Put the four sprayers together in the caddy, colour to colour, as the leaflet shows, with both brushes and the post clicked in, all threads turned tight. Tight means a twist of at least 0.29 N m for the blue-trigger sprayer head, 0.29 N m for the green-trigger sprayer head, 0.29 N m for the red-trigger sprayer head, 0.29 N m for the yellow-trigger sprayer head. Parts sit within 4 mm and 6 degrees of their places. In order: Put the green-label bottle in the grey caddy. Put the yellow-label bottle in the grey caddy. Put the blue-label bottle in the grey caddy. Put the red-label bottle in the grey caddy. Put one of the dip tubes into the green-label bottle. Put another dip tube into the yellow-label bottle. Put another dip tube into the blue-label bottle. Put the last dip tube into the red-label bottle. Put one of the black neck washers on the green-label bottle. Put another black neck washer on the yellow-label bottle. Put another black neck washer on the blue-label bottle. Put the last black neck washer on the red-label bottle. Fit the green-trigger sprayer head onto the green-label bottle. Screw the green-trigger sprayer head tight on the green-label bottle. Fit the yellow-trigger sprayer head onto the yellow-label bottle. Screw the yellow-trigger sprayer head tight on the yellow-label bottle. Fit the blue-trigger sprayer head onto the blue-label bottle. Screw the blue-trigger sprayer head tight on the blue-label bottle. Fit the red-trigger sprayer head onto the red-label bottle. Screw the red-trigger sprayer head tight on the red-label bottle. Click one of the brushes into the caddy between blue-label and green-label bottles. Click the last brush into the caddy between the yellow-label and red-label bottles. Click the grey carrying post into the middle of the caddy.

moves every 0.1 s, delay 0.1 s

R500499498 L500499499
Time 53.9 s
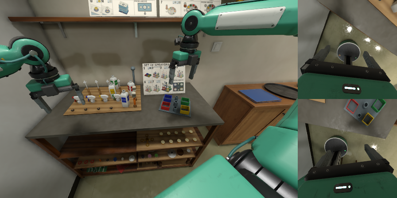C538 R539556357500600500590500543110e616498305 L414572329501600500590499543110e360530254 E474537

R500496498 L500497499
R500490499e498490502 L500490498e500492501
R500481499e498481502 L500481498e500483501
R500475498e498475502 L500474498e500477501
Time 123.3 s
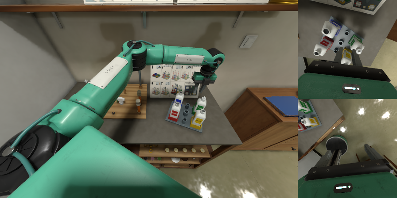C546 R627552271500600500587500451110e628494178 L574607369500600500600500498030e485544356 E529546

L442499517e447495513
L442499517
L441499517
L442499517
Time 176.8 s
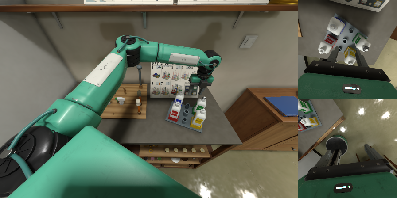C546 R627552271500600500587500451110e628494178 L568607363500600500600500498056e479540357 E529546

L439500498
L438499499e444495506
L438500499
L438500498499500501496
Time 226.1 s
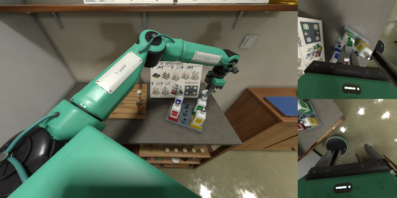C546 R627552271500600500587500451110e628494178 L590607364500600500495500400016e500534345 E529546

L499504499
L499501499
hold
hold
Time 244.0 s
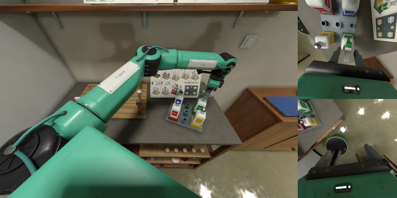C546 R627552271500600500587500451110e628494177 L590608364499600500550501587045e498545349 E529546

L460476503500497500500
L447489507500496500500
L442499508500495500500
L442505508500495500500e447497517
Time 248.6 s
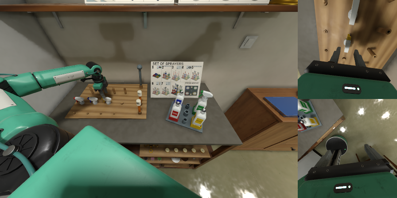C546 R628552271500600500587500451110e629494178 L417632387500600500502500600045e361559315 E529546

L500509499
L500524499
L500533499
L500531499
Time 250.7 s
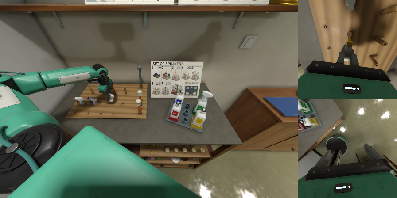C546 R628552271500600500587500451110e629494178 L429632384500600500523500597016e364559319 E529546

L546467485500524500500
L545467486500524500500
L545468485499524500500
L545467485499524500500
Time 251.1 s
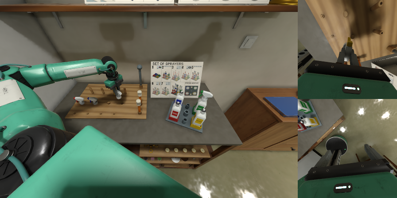C546 R628552271500600500587500451110e629494178 L448619378500600500555500584016e369555327 E529546

L545468485500524500500e526484526
L547470485500525500500e529481527
L548474484500526500500e532480527
L551481484500527500500
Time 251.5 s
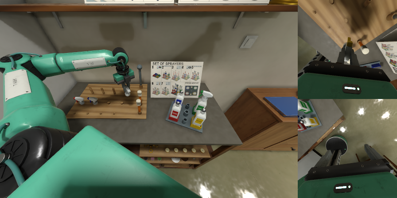C546 R628552271500600500587500451110e629494178 L467606372499600500581500559016e379549337 E529546

L554487483500528499500
L554492483499528499500
L554493483499528500500
L555494483500529500500e552488525
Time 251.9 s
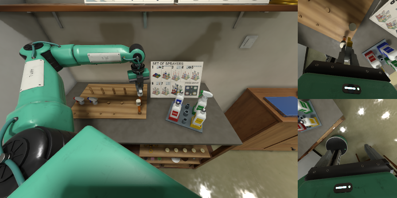C546 R628552271500600500587500451110e629494178 L489601366500600500597500523016e395543348 E529546

L555495482500529500500e551486521
L553494482500528499500
L553494483500528499500
L554495483500529499500
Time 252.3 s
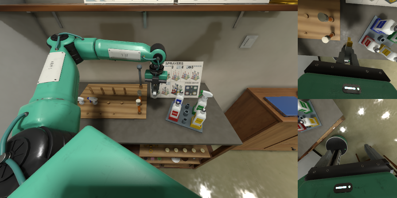C546 R628552271500600500587500451110e629494178 L512599359500600500598500482016e417537357 E529546

L555495483500529500500
L554495483500529500500e556496507
L554495483500529499500e556496503
L553496483500528499500e555498500
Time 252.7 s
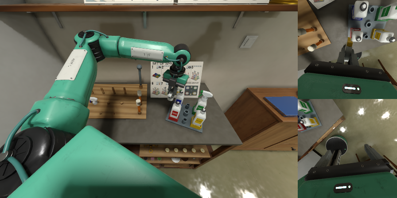C546 R627552271500600500587500451110e628494178 L535597352499600500582500443016e440536361 E529546

L553496483500528500500
L550495484500527500500
L547496485500526499500
L542497486500524499500
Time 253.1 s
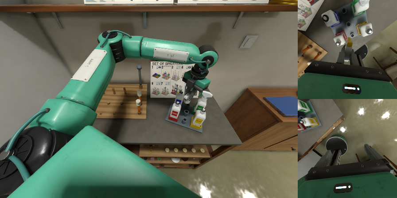C546 R627552271500600500587500451110e628494178 L557596345499600500553500415016e463536360 E529546

L537497488500520499500
L533498489500518499500
L529499490500516499500
L525503492500514500500e526503490
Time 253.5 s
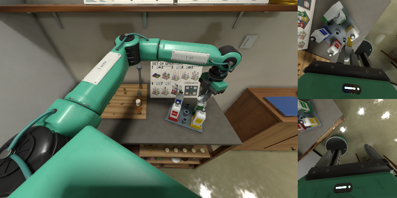C546 R627552271500600500587500451110e628494178 L573595341500600499526500403016e479538357 E529546

L519508494500511500500
L511512496501506499500
L503513499501502499500
L498509499
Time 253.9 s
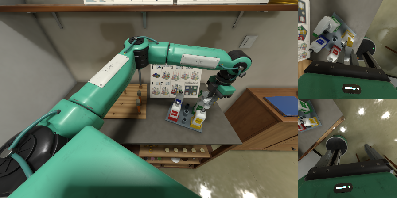C546 R627552271500600500587500451110e628494178 L580599338500600500513500401016e488539353 E529546

L497504500
hold
hold
L499499499
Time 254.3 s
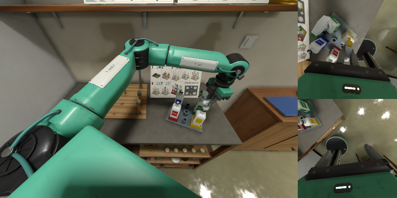C546 R627552271500600500587500451110e628494178 L580601338500600500513500401016e488541354 E529546

hold
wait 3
L498499500
L496499500
hold
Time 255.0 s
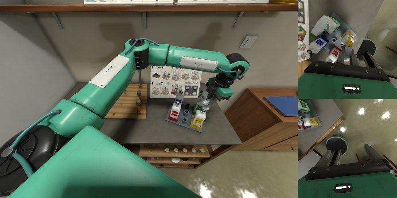C546 R627552271500600500587500451110e628494178 L580601338500600500513500401016e488541354 E529546

hold
hold
L499502500500505500500
L499506500500510500500
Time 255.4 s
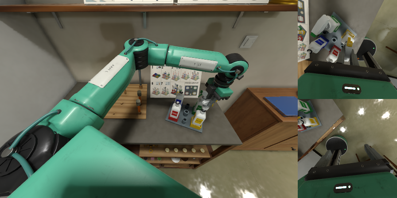C546 R627552271500600500587500451110e628494178 L579601339500600500513500401016e488541354 E529546

L498509499500513500500
L498509499500512500500
L498508499500507500500
L498508499
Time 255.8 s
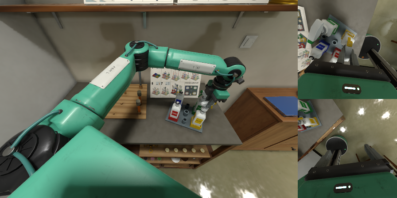C546 R627552271500600500587500451110e628494178 L579605338500600500496500400016e488543354 E529546

L498508499
L499508500
L499505500
hold
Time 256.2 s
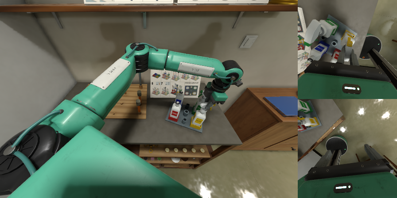C546 R627552271500600500587500451110e628494178 L579608339500600500495500400016e488545355 E529546

hold
hold
hold
L498500499500501500500
L498500500500502500511
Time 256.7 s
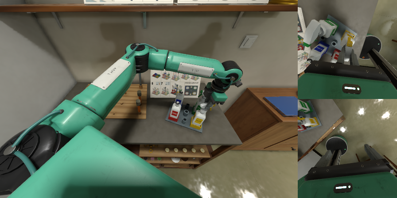C546 R627552271500600500587500451110e628494178 L579609339500600500495500400016e488546355 E529546

hold
hold
hold
L498498499500496500540
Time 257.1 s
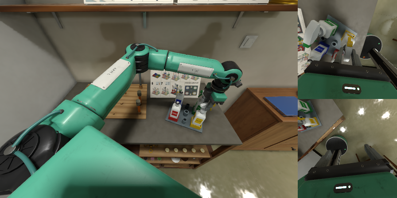C546 R627552271500600500587500451110e628494178 L579609339500600500494500400027e488546354 E529546

L498499499500476500540
L499499499500454500540
L499499499501441499526e502492498
L499499500501439499500
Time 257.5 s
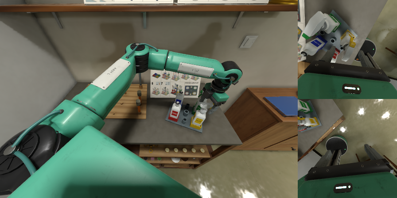C546 R627552271500600500587500451110e628494178 L579609338500600500526500403088e488545354 E529546

L498499500500439500500
L498499499500439500500
L498499500501440500500
L499499499501440499500e501493498
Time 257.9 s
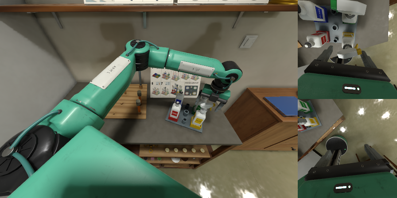C546 R627552271500600500587500451110e628494178 L579609338500600500591500459093e488542354 E529546

L499499499500439499500
L498499499500440499500
L498499500500439500500e502491497
L498499500500440500500
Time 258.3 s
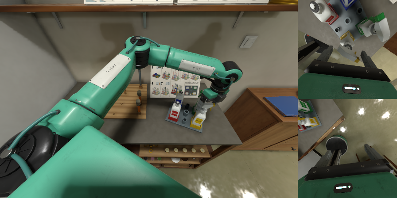C546 R627552271500600500587500451110e628494178 L579609338500600500590500543093e488539353 E529546

L499498500501439500500
L499499499501439500500
L498499500501439500500
L498499500501439499500e502489496
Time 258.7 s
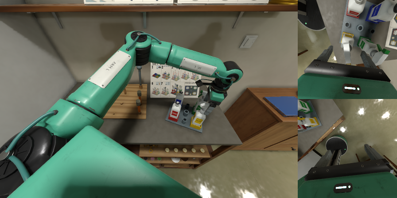C546 R627552271500600500587500451110e628494178 L579609338499600500525500597093e489535352 E529546

L498499499501440499500
L499499499500440499500
L499499499500439500500
L498499500500438500500e505487493
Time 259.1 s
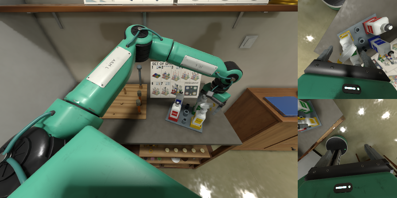C546 R627552271500600500587500451110e628494178 L579609338500600500442500582093e490530350 E529546

L499499500501439500500
L498499500501439500500
L498499499501440500500
L498499499500439499500
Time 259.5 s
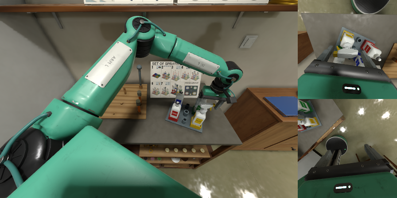C546 R627552271500600500587500451110e628494178 L579609339500600500400500508093e491524347 E529546

L499499499500439499500
L498499500500444500460
L498498500500463500460
L499499499500486500460
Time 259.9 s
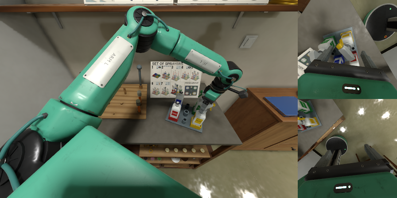C546 R627552271500600500587500451110e628494178 L579609338500600500429500429092e493519344 E529546

L499499499500498500460
L498499500500500500460
L498499500500500500468
hold
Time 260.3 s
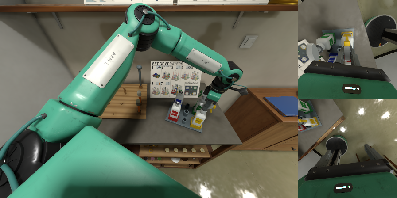C546 R627552271500600500587500451110e628494178 L579609338500600499439500421017e493518343 E529546

hold
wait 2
L498499500500524500500
L498499500500548500500
L498499500500559500500e498515508
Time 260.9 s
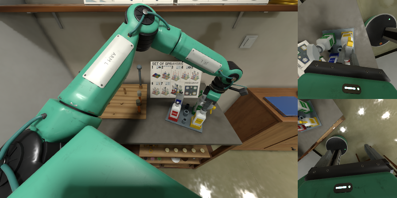C546 R627552271500600500587500451110e628494178 L579609339500600500430500428016e493519344 E529546

L498500499500558501500
L498499499500560501500
L498499499500560501500
L498499500499559501500
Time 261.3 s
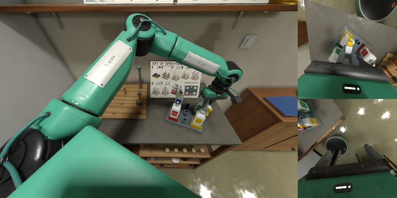C546 R627552271500600500587500451110e628494178 L579609338500600500400500505016e491524347 E529546

L497500500499559501500
L497500500499560501500e500512504
L497500499500560501500
L498499499500560501500
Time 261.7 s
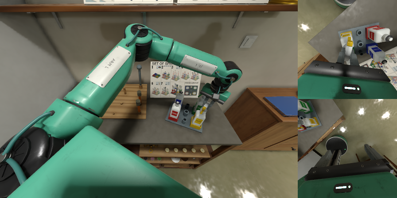C546 R627552271500600500587500451110e628494178 L579609339501600500438501579016e489530350 E529546

L498499500500559501500
L497499500500559501500
L497500500501559501500
L497500500501560501500
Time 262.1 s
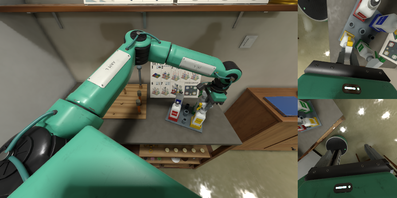C546 R627552271500600500587500451110e628494178 L579609338501600499519501598016e488535352 E529546

L497500500501560502500e504508500
L498499500501559502500
L498499500501559501500
L498499500501560501500
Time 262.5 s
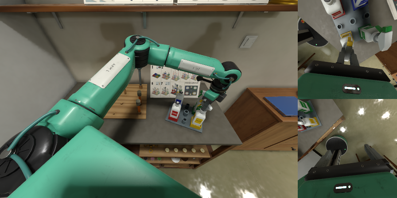C546 R627552271500600500587500451110e628494178 L579609338501600500586499550016e488539353 E529546

L498499500500559501500
L498499500500559501500e502506500
L498500500500560501500
L498500500501559500500
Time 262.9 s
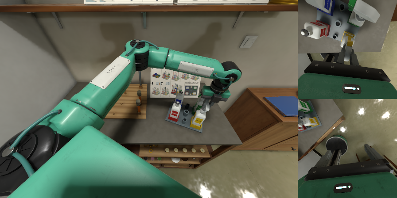C546 R627552271500600500587500451110e628494178 L579609338501600499594499467016e488542354 E529546

L498500500501560500500
L498499500500560500500
L499499500500556501511e503504499
L499499500501535501500
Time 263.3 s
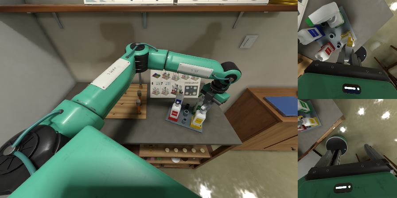C546 R627552271500600500587500451110e628494178 L579609338501600499537499407016e488546355 E529546

L499499499501514500500
L498499499
L498499499500496500540
L498499500500476500540
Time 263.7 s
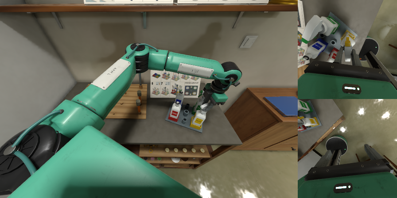C546 R627552271500600500587500451110e628494178 L579610338500600500506500400027e488546355 E529546

L499499500500454500540
L499499500500441500526
L499499499501439500500e501493498
L498499499501440499500
